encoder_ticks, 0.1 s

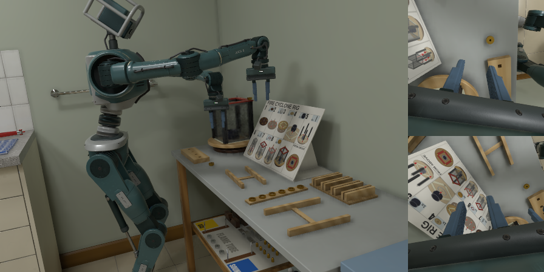R joints 92 19 -77 43 81 -101 120, 628 -209 1065, 0 0 -100, -99 11 0, 36. L joints 84 4 -94 79 -95 84 -23, 458 -49 935, 0 0 -100, -99 13 0, 39. Torso joints 432. Base. Camera 321 -1581 1251, 4 97 -23, 99 -6 -8
3093,2260,1173,2536,2971,904,3410,36,3008,2099,975,2943,970,3008,1786,39,432,0,0,2048

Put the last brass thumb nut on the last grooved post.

3093,2261,1173,2537,2971,904,3410,36,2965,2089,950,2969,929,2978,2015,39,432,0,0,2048
